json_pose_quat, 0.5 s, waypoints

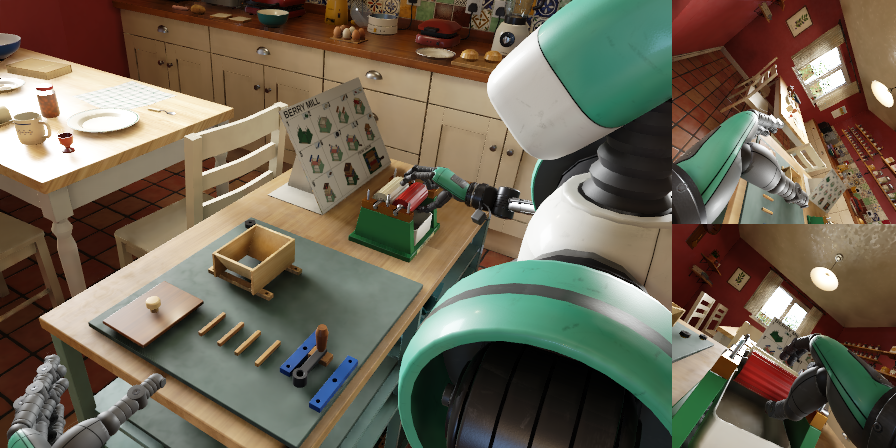R 441 -621 127, 78 2 -63, 63 0 78, 65, tips 15 6 125, 24 86 125, 6 87 126, -10 41 66, -22 39 59. L 410 279 322, 31 -95 8, -95 -30 12, 96, tips 15 12 123, 21 -106 124, 4 -106 125, -13 -107 122, -28 -104 102. Base. Camera 38 479 738, 42 -74 -52, -85 -52 5
{"right": {"position": [0.441, -0.621, 0.127], "rotation": [0.298, 0.634, 0.641, 0.312], "gripper": 0.065, "thumb": [0.015, 0.006, 0.125], "index": [0.024, 0.086, 0.125], "middle": [0.006, 0.087, 0.126], "ring": [-0.010, 0.041, 0.066], "little": [-0.022, 0.039, 0.059]}, "left": {"position": [0.410, 0.279, 0.322], "rotation": [0.464, 0.573, -0.365, 0.568], "gripper": 0.096, "thumb": [0.015, 0.012, 0.123], "index": [0.021, -0.106, 0.124], "middle": [0.004, -0.106, 0.125], "ring": [-0.013, -0.107, 0.122], "little": [-0.028, -0.104, 0.102]}, "base": [0.000, 0.000, 0.000]}

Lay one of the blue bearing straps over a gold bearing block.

{"right": {"position": [0.401, -0.617, 0.184], "index": [0.024, 0.087, 0.125], "ring": [-0.010, 0.041, 0.065], "little": [-0.021, 0.039, 0.059]}, "left": {"position": [0.410, 0.280, 0.322]}, "base": [0.000, 0.001, 0.000]}
